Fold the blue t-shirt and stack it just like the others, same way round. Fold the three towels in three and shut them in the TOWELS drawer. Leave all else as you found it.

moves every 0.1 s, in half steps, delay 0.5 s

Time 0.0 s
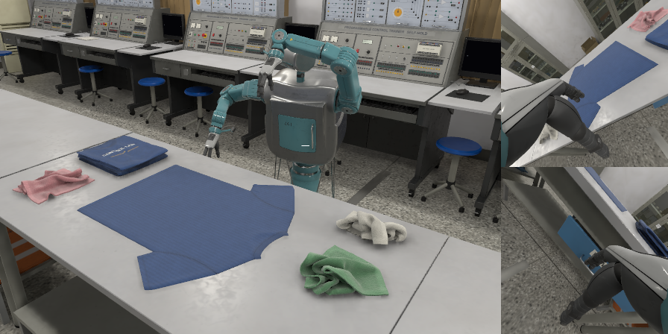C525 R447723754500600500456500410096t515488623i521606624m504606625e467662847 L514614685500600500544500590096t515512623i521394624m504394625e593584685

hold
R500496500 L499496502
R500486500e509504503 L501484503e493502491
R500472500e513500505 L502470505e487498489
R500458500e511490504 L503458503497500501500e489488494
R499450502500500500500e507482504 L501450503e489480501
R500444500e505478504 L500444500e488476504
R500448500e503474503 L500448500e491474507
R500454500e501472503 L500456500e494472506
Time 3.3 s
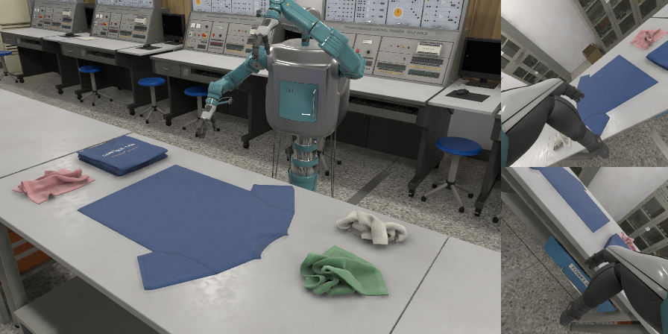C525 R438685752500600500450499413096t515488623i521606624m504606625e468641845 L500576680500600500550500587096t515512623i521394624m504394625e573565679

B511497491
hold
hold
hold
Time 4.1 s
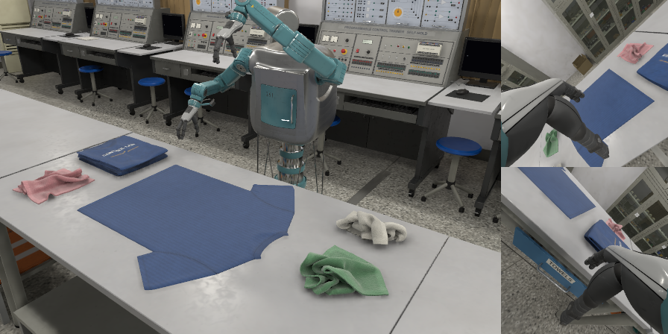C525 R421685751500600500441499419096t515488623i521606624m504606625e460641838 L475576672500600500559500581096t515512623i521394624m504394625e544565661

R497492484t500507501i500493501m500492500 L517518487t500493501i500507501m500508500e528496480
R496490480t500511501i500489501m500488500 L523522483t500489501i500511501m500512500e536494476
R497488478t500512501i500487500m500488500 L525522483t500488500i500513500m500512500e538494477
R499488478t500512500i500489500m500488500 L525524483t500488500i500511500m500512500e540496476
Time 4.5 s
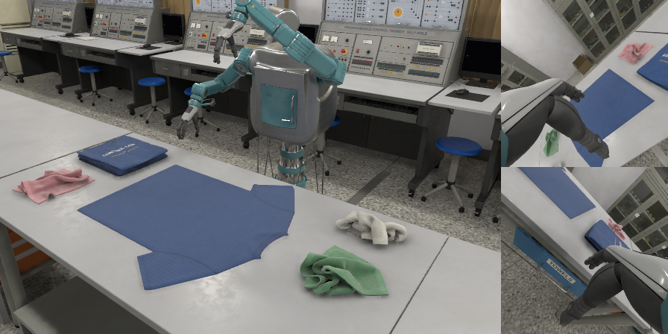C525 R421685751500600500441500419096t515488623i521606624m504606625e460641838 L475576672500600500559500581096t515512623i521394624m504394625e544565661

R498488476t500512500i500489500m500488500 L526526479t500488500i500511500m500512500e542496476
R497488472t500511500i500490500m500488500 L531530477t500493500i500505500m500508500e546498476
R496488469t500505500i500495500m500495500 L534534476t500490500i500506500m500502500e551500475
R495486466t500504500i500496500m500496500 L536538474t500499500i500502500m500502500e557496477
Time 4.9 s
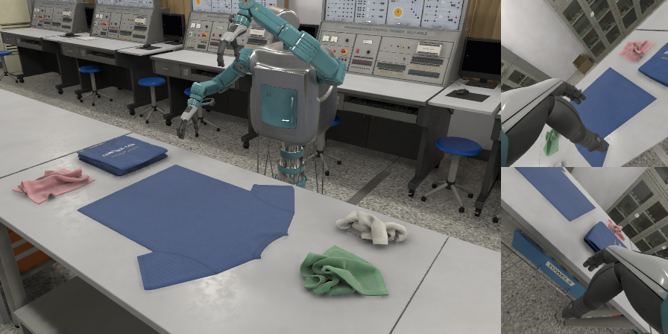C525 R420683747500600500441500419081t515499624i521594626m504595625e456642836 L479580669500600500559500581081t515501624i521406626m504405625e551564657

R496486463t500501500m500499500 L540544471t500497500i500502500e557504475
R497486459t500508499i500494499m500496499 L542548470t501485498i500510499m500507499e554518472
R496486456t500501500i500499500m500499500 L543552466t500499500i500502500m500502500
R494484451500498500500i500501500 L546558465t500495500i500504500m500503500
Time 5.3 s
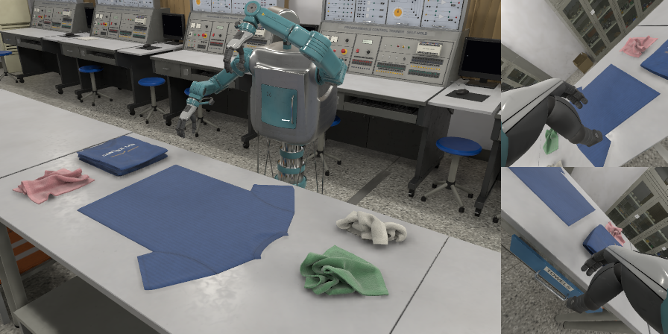C525 R420680740500600500441500419056t515511625i521582625m504582625e450642831 L486588663500600500559500581058t515488624i521417625m504415625e561564651

R494486449 L550562464t499506501i500497501m500500501
R495488447t500499500 L550568464i500498500
R494490443 L551572463
R493490440 L549574462t500502500
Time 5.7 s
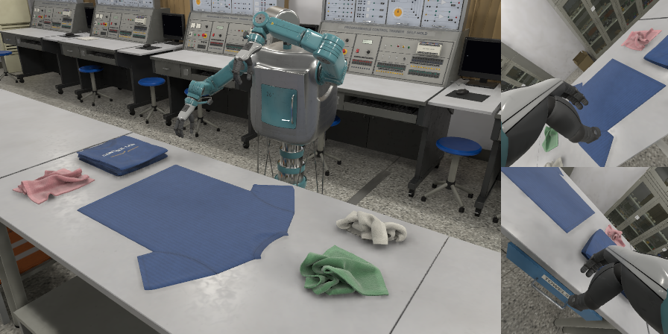C525 R419677731500600500441500419049t515515624i521578625m504580625e443643823 L495599657500600500559500581046t516482624i521422625m504420625e572567646

R494492439 L551576463
R494494439 L550580464500498500500
R494498439 L548582466
R496500439 L546582465
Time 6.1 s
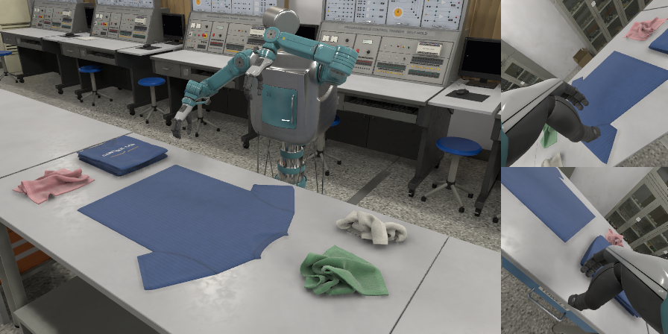C525 R417675719500600500441500419052t515513624i521580625m504580625e437646811 L506613649500600500559500581051t515486625i521420625m504420626e585577640

R495502441 L543580466
R495504441 L540580469
R492506442 L538580471
R494510445 L534576474
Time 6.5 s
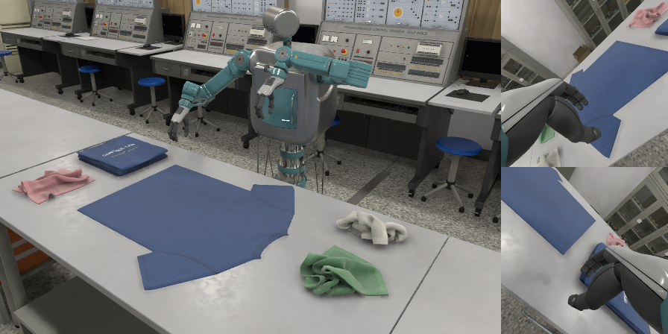C525 R416674708500600500441500419052t515513624i521580625m504580625e435650797 L515628642500600500558500581052t515486625i521420625m504420626e599588638

R495512447 L532574475
R495512452 L526570475e526522511
R494512456 L520566473
R495514458 L515562474
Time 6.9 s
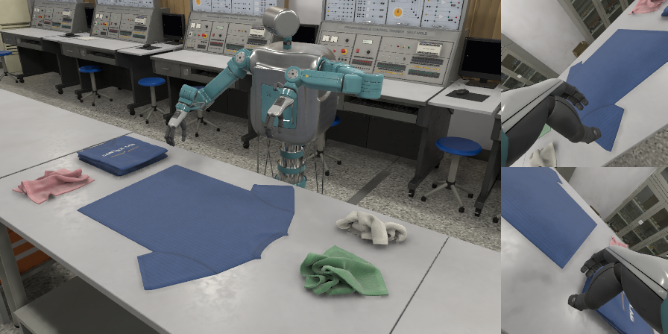C525 R415675695500600500441500419052t515513624i521580625m504580625e435652783 L524645635500600500558500581052t515486625i521420625m504420626e610598639

R497514461 L515560475
R497514465 L510554476
R496512469 L507548479
R497512472 L507544481
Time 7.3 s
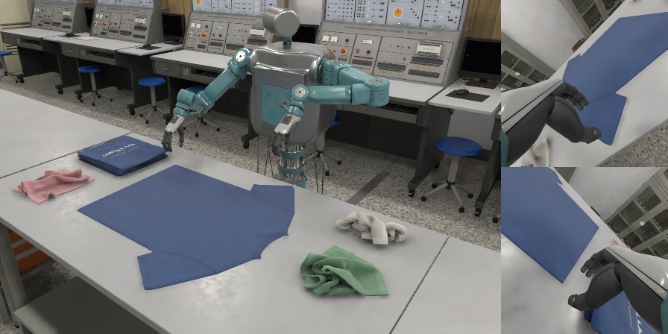C525 R413678684500600500441500419052t515513624i521580625m504580625e436652773 L530662629500600500558500581052t515486625i521420625m504420626e617604641

R498510474 L506540483
R497510478 L505536485
R496510480 L503532486
R498510480 L503530486
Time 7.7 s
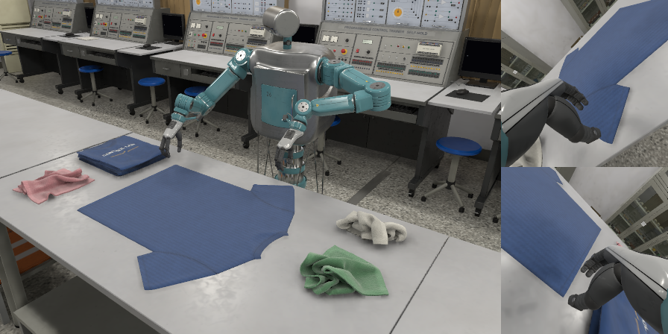C525 R413681677500600500441500419052t515513624i521580625m504580625e438652766 L532672625500600500558500581052t515486625i521420625m504420626e618608642

R498508482 L504528489
R499506489 L502516494
L501506498
hold
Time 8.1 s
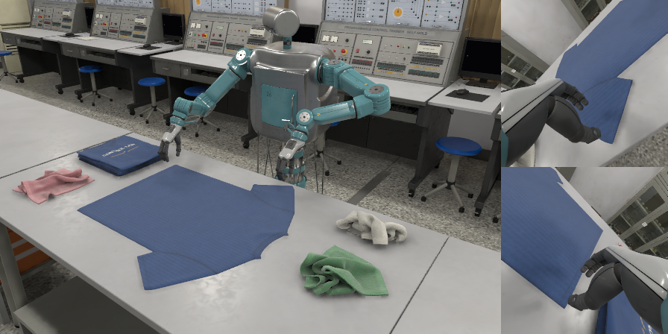C525 R412683672500600500441500419052t515513624i521580625m504580625e439651762 L533681621500600500558500581052t515486625i521420625m504420626e618611643

hold
R501506503t500503500i500497500m500497500 L500504500t500497500i500503500m500504500e496498499
R502512505t500505500i500495500m500495500 L499512502t500495500i500505500m500505500e494500498
R504520508t500505500 L499520502497500501500i500505500e496504499
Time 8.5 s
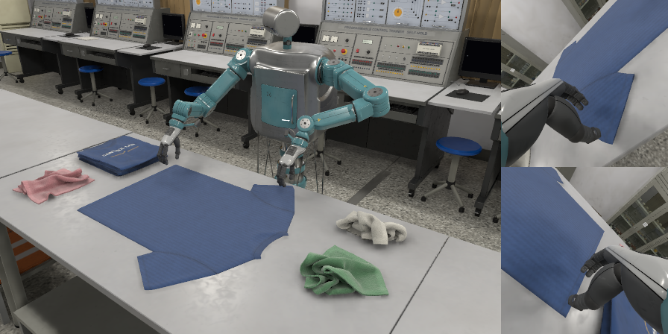C525 R412684670500600500441500419052t515513624i521580625m504580625e440651759 L533684620500600500558500581052t515486625i521420625m504420626e617613643

R506526508497500501500t500508499i500495499 L501526503t500496500i500502500
R507528511t500501500i500499500 L501528503497500501500t501490498i500506499m500504499
R507528511t500505500i500496500m500497500 L501526503t500499500i500502500m500501500
R506522508497498501500t500498501i500501501m500499500 L501522503i500500501
R504516506t500499500 L500516500497500501500i500498501
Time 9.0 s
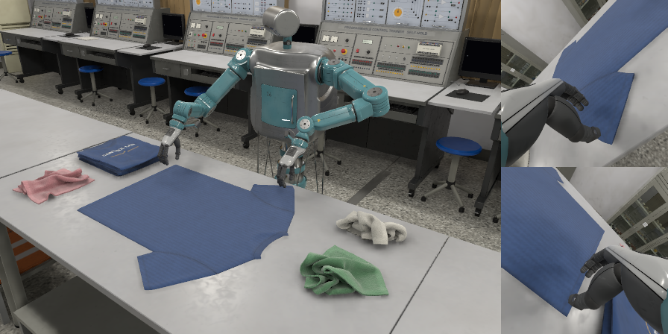C525 R412686671500600500441500419044t515517624i521576625m504576625e440652761 L533687620500600500558501581044t515483625i521424625m504424626e617613642

R501508503500500500500i500502500m500501500 Li500499500m500499500
Rt500499500m500501500 L500502500
Lt500501500
hold
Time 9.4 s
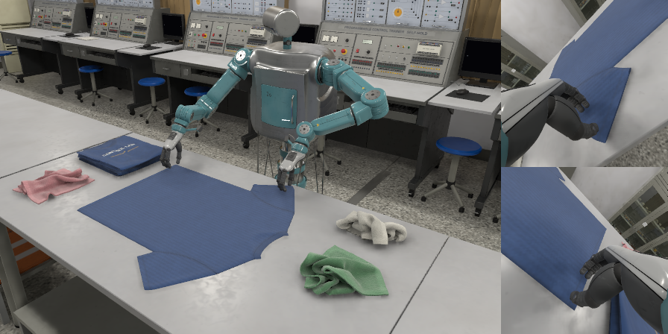C525 R414692672499600498442498419037t515521624i521573625m504574625e442655764 L533692620499600498558502581038t515479624i521426625m504426626e616615643

hold
R500502500 L500502500t500501500
R500506500 L500504500
R500508500 L500506500
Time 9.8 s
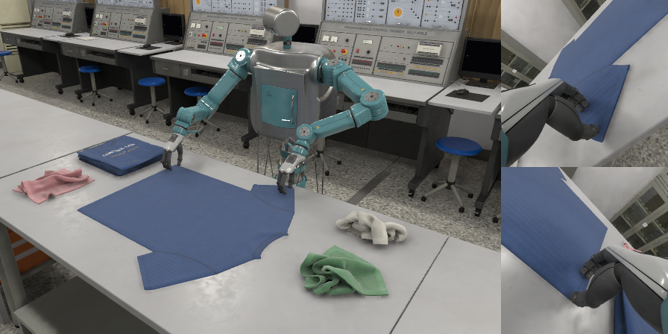C525 R414693673499600498442498419041t515519625i521575625m504575625e442655765 L533693620498600497558503581040t515481624i521425625m504425626e616616643

R500510500 Lt500502500
hold
L500506500
Rm500501500
R500508500 L500508500
hold
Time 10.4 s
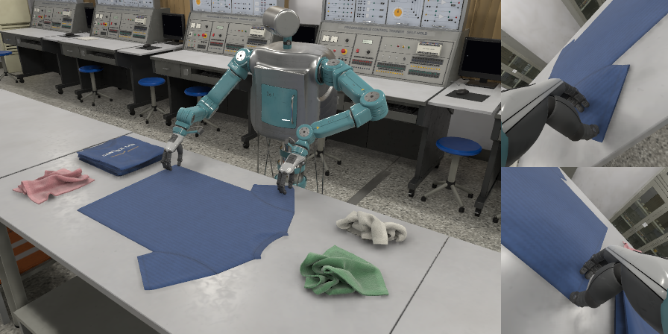C525 R414693673499600498442498419041t515519625i521575625m504574625e442655764 L533693620498600497558503581040t515481624i521425625m504425625e616616643

hold
Rt500503499i500497500m500498500 Lt500499500i500503500m500503500
Rt500506500i500495500m500496500 Lt500496500i500505500m500505500
Rt500505500m500496500 L502506501i500505500m500505500
Ri500495500m500496500 Li500505500m500505500
Rt500504500i500495500m500496500 Lt501496500i500505500m500505500
Rt500504500i500495500m500496500 Li500506500m500505500
Rt500505500i500495500m500496500 Lt500496500i500506500m500506500
Rt500505500i500495500m500496500 Lt500496500i500506500m500506500
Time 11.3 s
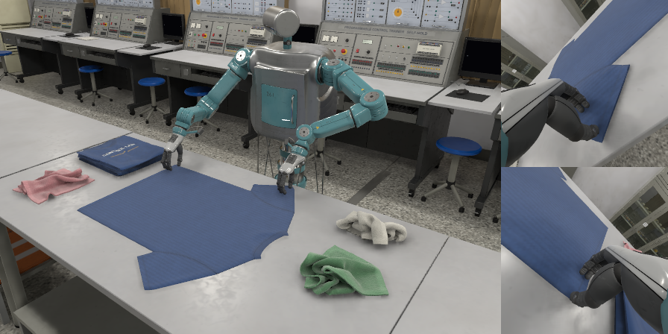C525 R414693673499600498442498419034t515522624i521571625m504571625e442655764 L533693620498600497558503581035t515479624i521429625m504429625e616616643

Rt500505500i500494500m500496501 Li500506500m500506500
Rt500505500i500494500m500496501 L500508500t500496500i500506499m500506499
R501510503t500505500i500494500m500495500 Lt500496500i500507499m500506499
Rt500505500i500494500m500495500 Lt501495500i500506500m500505500
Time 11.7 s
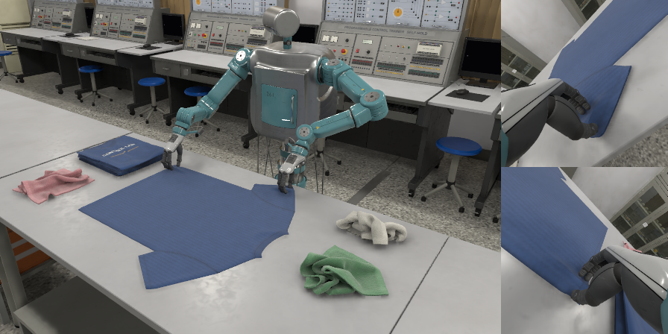C525 R414693673499600498442498419026t515525624i521566626m504567625e442655764 L533693620498600497558503581026t515476624i521435626m504435626e616616643

Rt501505500i500493500m500495500 Lt501495500m500505500
Rt501506500i500493499m500495500 Lt501495500i500505500m500505500
R499510502t500506500i500492499m500495500 Lt501495500i500506499m500505500
Rt500507500i500493499m500495500 L502506501t500495500i500506499m500505500
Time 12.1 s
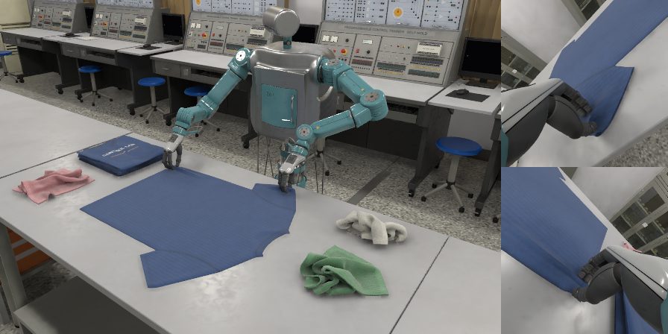C525 R414693672499600498442497419017t515529625i521561626m504562625e442655764 L533693620498600497558503581017t514473624i521441625m504441625e616616643

Rt500507499i500493498m500495500 Lt500495500i500505499m500505500
Rt500503499m500494500 L501508498t500494500i500504499m500505500
Ri500497499m500494500 Lt500494500
R501510503t500505498i500497499m500496499 L502508501t501492498i499504499m500502499
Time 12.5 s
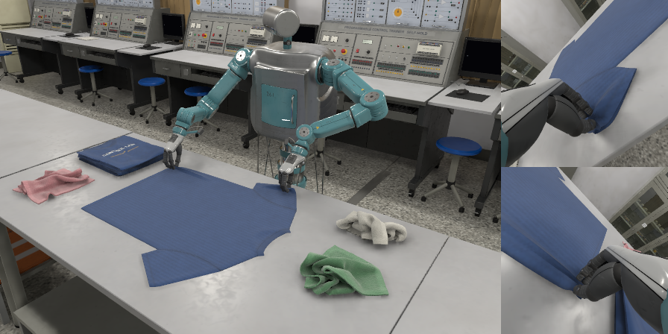C525 R414693673499600497442497419005t515534625i521554626m504556625e442656765 L533693620498600497558503581005t515468624i521448626m504447625e616616643

Rt501519494i498490496m500496497 Lt502478492i498514494m501507496
Rt503532488i497482492m500493495 Lt504466484i497522489m501512493
Rt505541481i496476487m501489493 Lt505463481i497524487m501513492
Ri497476487
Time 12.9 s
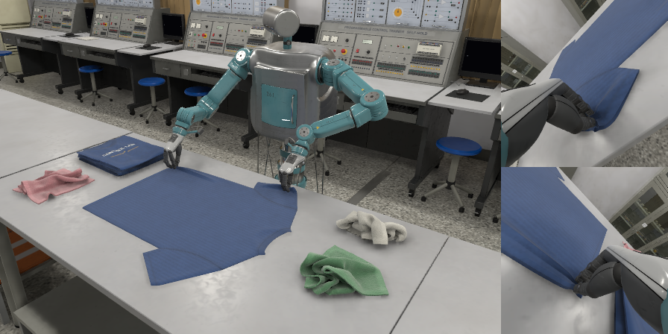C525 R414693672499600497442497419001t515534626i521549625m504552626e442655764 L533693620498600497558503581000t515466625i521451625m504452626e616616643

hold
Lt505463482
hold
R500510500
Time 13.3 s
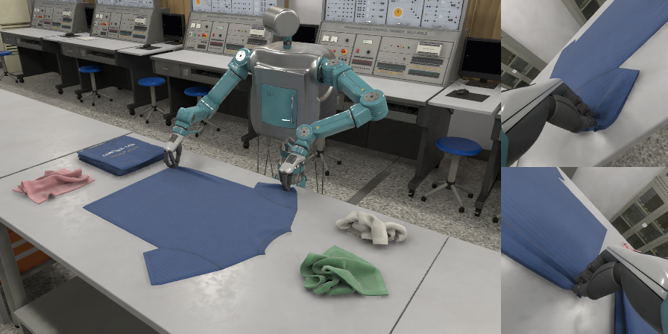C525 R414693673499600498442497419000t515535625i521548625m504551625e442655765 L533693620498600497558503581000t515465625i521452625m504452626e616616643

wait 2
R502502501 L502500501503500499500
R502494501503500499500 L502490501505500498500
R503486503505500498500 L503480503505500498500
R506478506505500498500 L506474508503500497500
R510480514505500498500 L510478514503500497500
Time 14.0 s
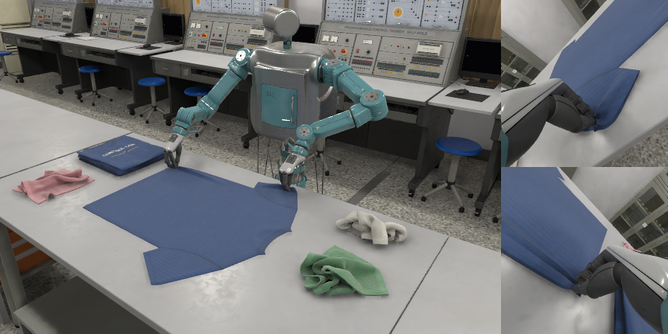C525 R414693673499600498442497419000t515536625i522549625m508552626e442655764 L533693620498600497558503581000t515464625i521452625m504453625e616616643

R512484519503500497500 L513482517505500498500
R512492519503500497500 L514488520505500498500
R511496517 L513494517503500497500
R507500509503500499500 L507500509
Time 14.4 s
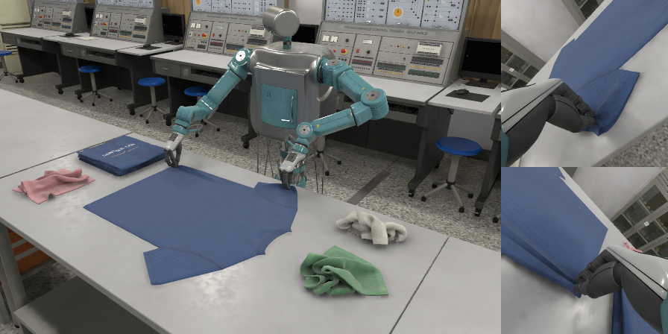C525 R415690674500600501442501419000t515536625i522549625m508552626e442655764 L534689622500600500558499581000t515464625i521452625m504453625e617614643

hold
L499500502
hold
L500500500
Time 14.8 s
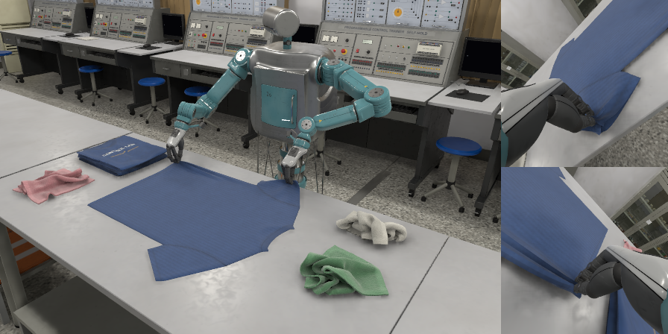C525 R417688678502600503442503419000t515536625i522549625m508552626e441655766 L537687625502600503558496581000t515464625i521452625m504453625e619613644

hold
hold
hold
hold
R504500506 L504500506
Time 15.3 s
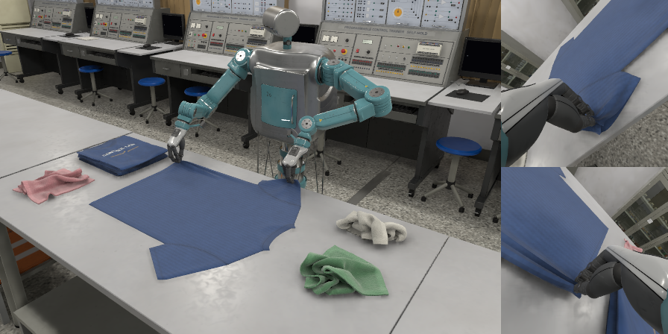C525 R418688678502600503442504419000t515536625i522549625m508552626e441655766 L537687625502600503558496581000t515464625i521452625m504453625e620613644

R510500514501500498500 L508500513503500499500
R512500519503500499500 L512500519
R514500522503500499500 L516500522
R517502525503500499500 L519502524503500499500
R521502531503500497500 L521502531503500497500
R524502536503500497500 L526500536503500497500
R527502539503500497500 L529500540503500497500
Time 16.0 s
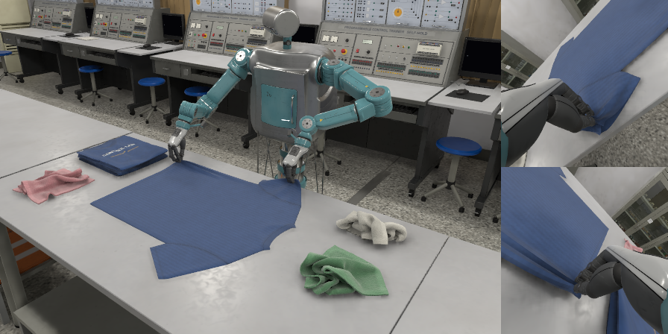C525 R419688679503600504442504419000t515536625i522549625m508552626e441656768 L538687627503600504558495581000t515464625i521452625m504453625e621613644

R532502543505500498500 L532502543505500498500
R533500545506500496500 L531502545506500496500
R532500547506500496500 L532502547506500496500
R532502547506500496500 L532502547505500498500
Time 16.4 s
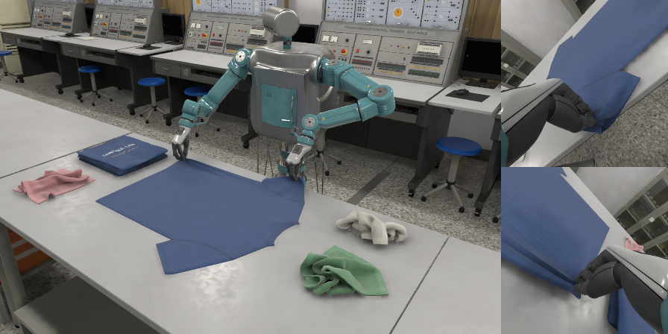C525 R424689686504600506442507419000t515536625i522549625m508552626e441657774 L543687634504600506558493581000t515464625i521452625m504453625e625612646

R531502545505500498500 L531500545505500498500
R531502540505500498500 L530500542503500497500
R526502536503500497500 L526502536503500497500
R522502533503500497500 L522504529505500498500
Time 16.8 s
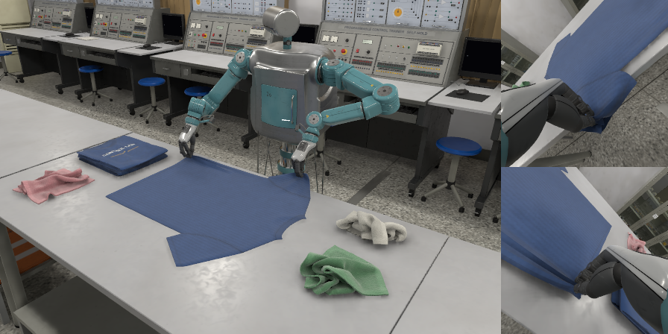C525 R431689696507599509442511419000t515536625i522549625m508552626e442658781 L550687644507599509558488581000t515464625i521452625m504453625e630612649

R520500528503500497500 L513504517
R516500522503500497500
R509500511503500499500
hold
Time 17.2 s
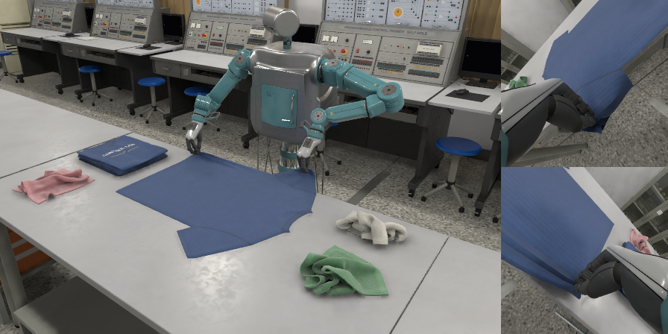C525 R437689705508599512442514420000t515536625i522549625m508552626e444659789 L556687653508599512558486580000t515464625i521452625m504453625e635611653

hold
hold
hold
hold
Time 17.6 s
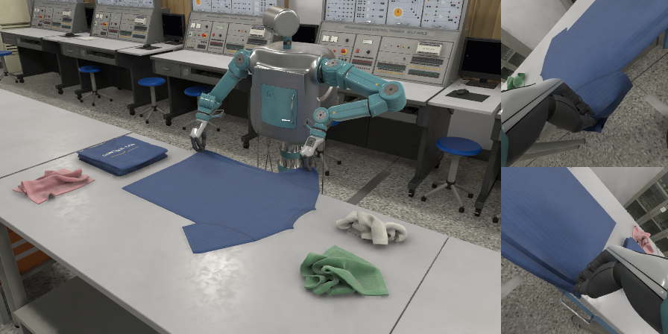C525 R440689709510599513443517420000t515536625i522549625m508552626e444659792 L558688655509599514558484580000t515464625i521452625m504453625e636611654

R498498499 L498494495
R499494497503500499500 L493488491e492490493
R497492497 L491486489e490490492
R497492497503500497500 L490484486501500498500
R497490497 L490482486
R497488497503500497500 L489478483
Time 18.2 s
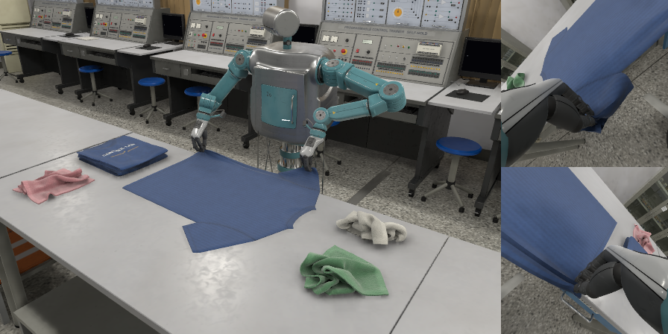C525 R440689709510599514443517420000t515536625i522549625m508552626e444659792 L558688655509599514558484580000t515464625i521452625m504453625e636611654

R496490494505500498500 L486476480
R494490492 L482472479
R494488492503500497500 L479466474501500498500
R493486491506500496500 L479460469
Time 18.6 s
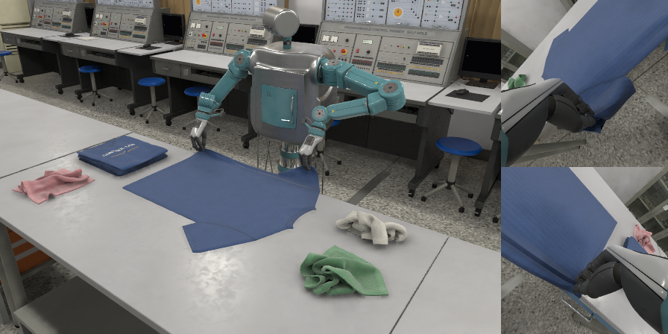C525 R440687709511598515443519420000t515536625i522549625m508552626e443659790 L556685652510599514557483580000t515464625i521452625m504453625e634609652

R489486488506500496500 L474454466
R488488485505500498500 L469450460501500498500
R487488483506500496500 L464448452503500499500
R486488480506500496500 L459450446503500499500
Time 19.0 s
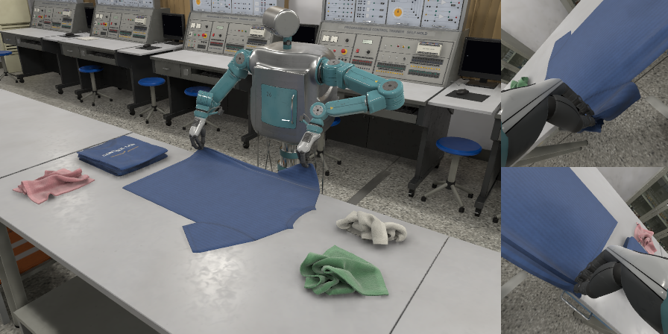C525 R439685708513598518443522421000t515536625i522549625m508552626e442658786 L553679648510599514557483580000t515464625i521452625m504453625e632608650

R484490478506500496500 L454456438
R483492477506500496500 L448464431501500498500
R481494476508500496500 L446480429e440488473
R481498475508500496500 L446496429503500499500
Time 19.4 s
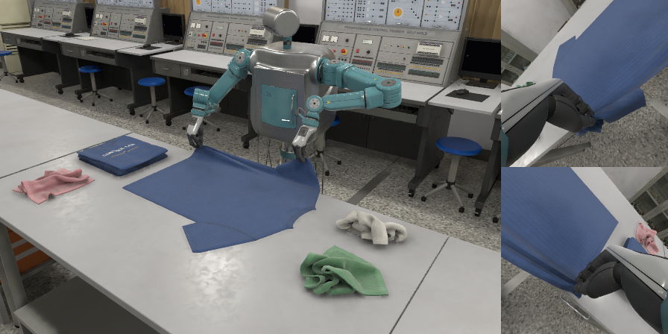C525 R437682705516596522444527422000t515536625i522549625m508552626e440657780 L547669640511598515557481580000t515464625i521452625m504453625e627605647

R479502474506500494500 L448506429
R479502474506500494500 L448514431501500498500
R481504476506500496500 L448526431501500498500
R483508477506500496500 L451538434
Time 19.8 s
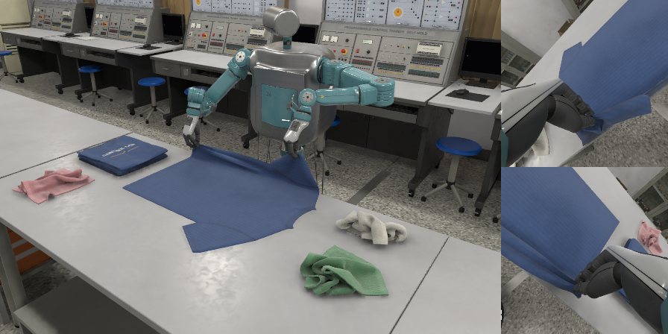C525 R433680700519594527445533423000t515536625i522549625m508552626e439654773 L535660625512598517557479580000t515464625i521452625m504453625e616602641

R484510478506500496500 L455546440500500500500
R486512480506500496500 L459550446500500500500
R487514483506500496500 L464550452500500500500e437520499
R486514485505500498500 L471550456501500498500e440518503
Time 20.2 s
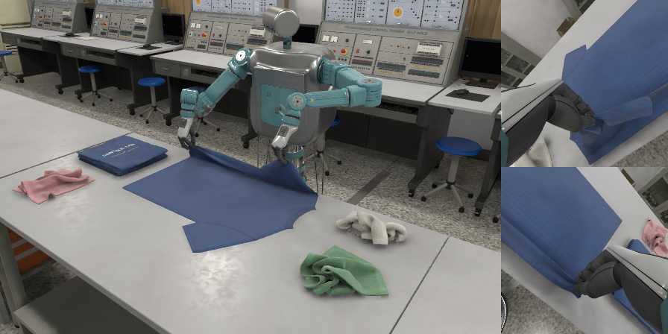C525 R430680695523592531446539425000t515536625i522549625m508552626e438651765 L525662612514597518557477579000t515464625i521452625m504453625e602604637

R490514486505500498500 L474546464
R491514489505500498500 L479542469
R493512491505500498500 L483534475
R496512494503500497500 L486532480
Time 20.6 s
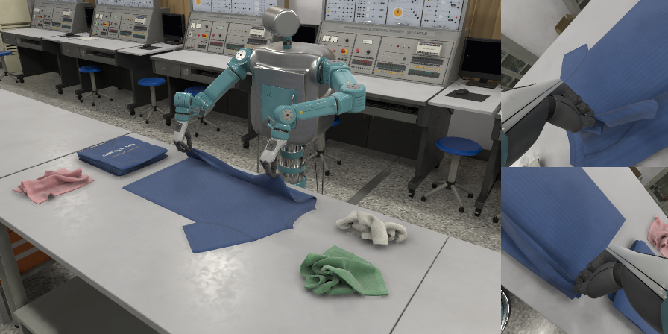C525 R426683691527589536448545427000t515536625i522549625m508552626e438649759 L515673598514597520557475579000t515464625i521452625m504453625e588609636

R498512495503500497500 L487528483
R496512494 L490526486500500500500
R496510494503500499500 L491522489
R497508497503500499500 L494520492
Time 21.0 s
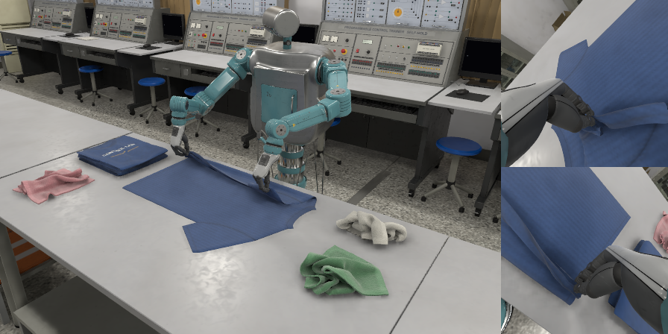C525 R424686688528587540449549429000t515536625i522549625m508552626e438647755 L510682592515597521556474578000t515464625i521452625m504453625e577613638

R499508497503500499500 L496518492
R499508497503500499500 L496516494
hold
L498502499
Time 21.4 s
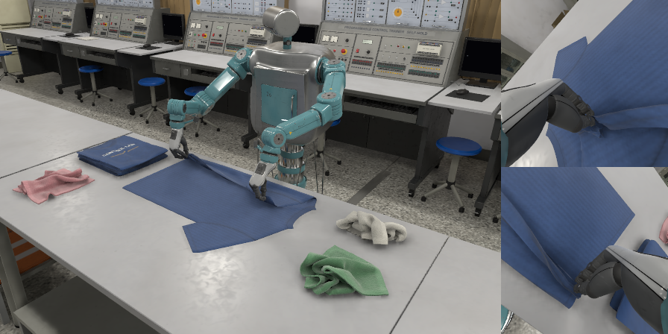C525 R423688687530586541450551430000t515536625i522549625m508552626e439647753 L508687589515597521556474578000t515464625i521452625m504453625e571617640

hold
hold
Rt504538481i496477487 L499502497m502512493
R498502499t503526488i498488494m497495496 Lt503475490i498512494m501503497
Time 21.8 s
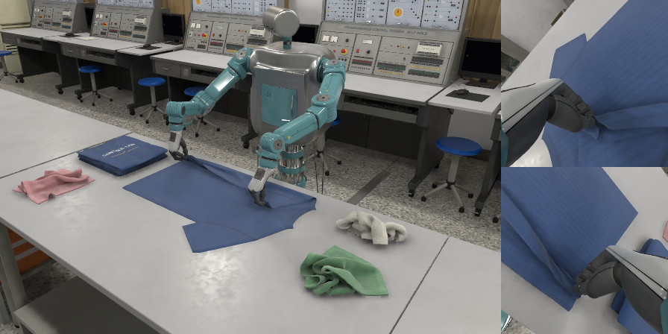C525 R423689687531585543450553431000t515536625i522549625m508552626e439646752 L507690587515597521556474578000t515464625i521452625m504453625e567619641

R498502499498498499500t500502497i499508500m496512500 L498502499499500502500t501499498i500489501m500486500
R499500497497498501500t500484499i500521501m499521500 L498500499497500501500t500516500i500475501m500472502
R499500497497500501500t500480500i499525500m499519500 L499500497497498501500t501520500i500475500m501476500
R499500497497500501500i500521500m499515500 L497500497497500503500i500481499m501484499
R497500497495500502500t500492500i500509499m499506500 L496502494497500503500t500508500i500493499m501495499
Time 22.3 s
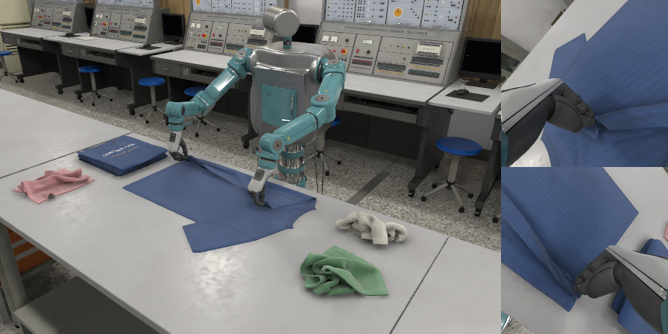C525 R423689687531585543450553431000t515536625i522549625m508552626e439646752 L507690587515597521556474579000t515464625i521452625m503453625e567619641

R496498494494500506500 L498500495494500504500t500502500
R496498492491500507500 L496498494492500506500
R494496492489500507500 L496498494492500506500t500499500
R493496491487500508500t500501500 L493498491492500506500
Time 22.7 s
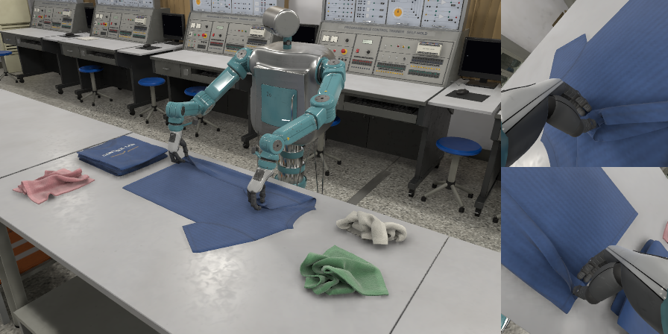C525 R423690686530586542450551430033t515523624i521570626m505571625e439646752 L506690587514597519556476579034t515477624i521429626m504428626e567619641

R489496488483500511500 L491496489489500507500
R488494485483500513500 L492494487489500509500
R488490481480500514500 L490490486489500509500
R486484478480500514500 L488484485489500507500
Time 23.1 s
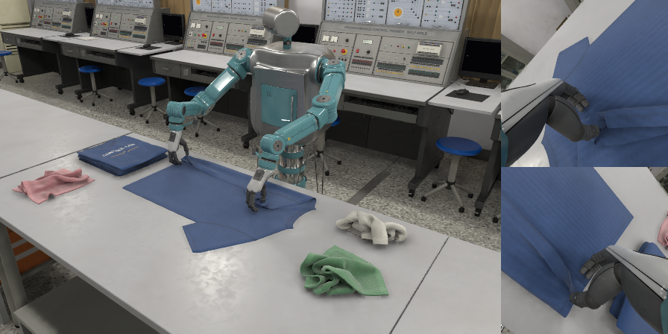C525 R422689684526590536448544427042t515518624i521575625m504575625e439647754 L505690585510598514557483580042t515482624i521425625m505425625e569619641

R484480478481500512500 L489478483491500507500
R484474480483500513500 L492472487492500506500
R486470480483500511500 L493468489494500506500
R488466481486500510500 L494464494494500504500e509478493
